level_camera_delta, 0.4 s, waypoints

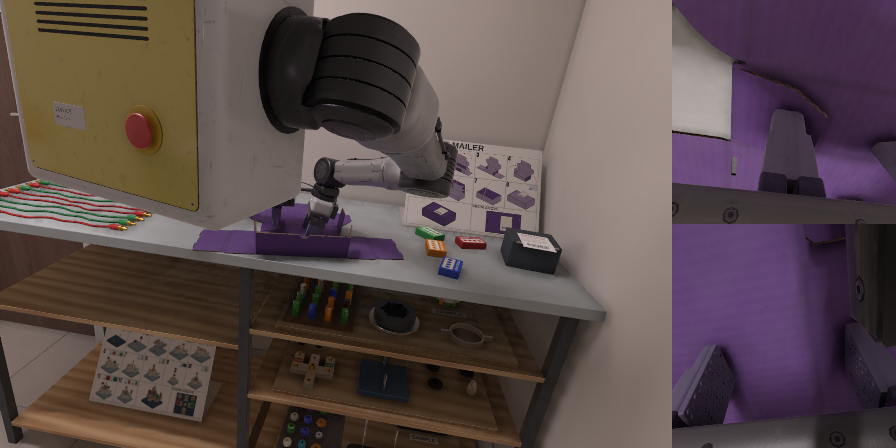R -30 397 1000, -25 97 -3, -11 0 99, 86. L -130 388 1044, 0 100 0, 99 0 11, 0. Base. Camera 415, 3 34 94, 99 -10 0

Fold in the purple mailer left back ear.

R499509497500500501501 L496479499500500500540 B500500500
